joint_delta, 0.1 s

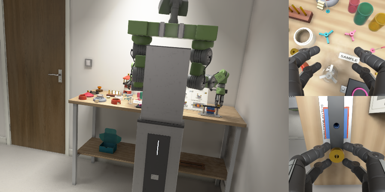R joints 29 -7 82 27 45 -128 17, 479 -422 103, 0 0 -100, 100 -2 0, 22, tips 19 -19 147, 18 19 146, -18 19 147, -18 -19 147. L joints 15 -23 69 71 31 -101 119, 568 330 149, 52 15 -84, 24 -97 -3, 64, tips 18 40 147, 18 -40 146, -18 -40 146, -18 40 147. Torso joints 817. Base. Camera -1416 -90 544, 96 15 -22, 17 -98 8

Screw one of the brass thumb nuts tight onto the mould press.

R499507463545517474228501i500501500m500500500r500499500 L500500500500500500500501t500500500i500500500m500500500r500500500 B500500500
